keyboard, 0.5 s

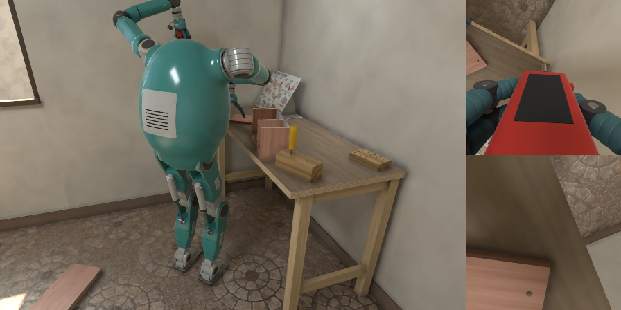R -15 513 1737, 0 100 0, -100 0 6, 126, tips 0 -87 138, 12 86 139, -12 86 139. L -293 94 1839, 13 95 29, -75 -10 66, 35, tips 0 26 144, 12 -26 146, -12 -26 146. Base. Camera 1325, 0 41 91, 100 -1 0

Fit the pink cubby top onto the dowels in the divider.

R> r18 L> x15
